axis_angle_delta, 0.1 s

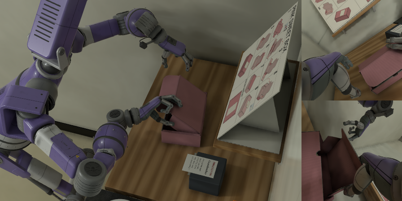R 562 -25 983, 92 -4 -40, 31 69 65, 61, tips 14 8 124, 23 84 125, 6 83 125, -10 41 64. L 548 183 1031, 7 2 -100, -99 9 -7, 73, tips 15 -3 124, 24 -91 125, 6 -91 125, -10 -40 66. Base. Camera 674 -1182 2304, -12 67 -73, 99 13 -4

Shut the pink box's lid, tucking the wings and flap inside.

right position: 0.0 0.0 0.0; rotation: -0.73 -0.18 0.66 0.1; gripper: 5.9; thumb: 0.1 0.2 0.0; index: 0.0 -0.1 0.0; middle: 0.0 -0.1 0.0; ring: 0.0 0.0 -0.1
left position: -0.2 -3.5 0.2; rotation: -0.23 0.86 0.46 4.4; gripper: 7.3; thumb: 0.0 0.0 0.0; index: 0.0 0.0 0.0; middle: 0.0 0.0 0.0; ring: 0.0 0.0 0.0
base: 0.0 0.0 0.0
